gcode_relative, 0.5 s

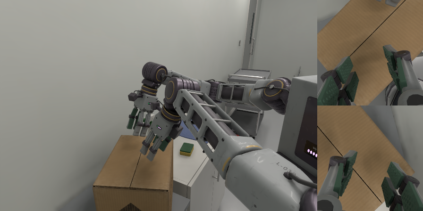R 559 -409 334, 37 11 -92, 26 -96 0, 56. L 521 -252 335, 29 -32 -90, -75 -66 -1, 56. Camera 629 322 705, -20 -91 -35, -97 22 -2

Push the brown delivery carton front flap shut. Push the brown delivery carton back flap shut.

T1 G91 G1 X-54.8 Y-1.1 Z39.3 A-0.3 B-0.1 C0.1 S111.6
T2 G91 G1 X-23.4 Y49.4 Z40.0 A-0.1 B0.3 C0.1 S111.6
